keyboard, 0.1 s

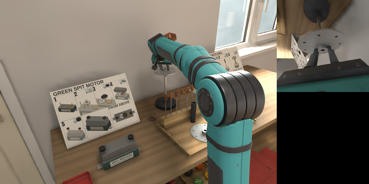R 130 385 1040, 22 79 57, -93 0 36, 31. Base. Camera 651, -4 46 89, 100 8 0

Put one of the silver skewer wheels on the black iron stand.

> d1 f6 w1 x31
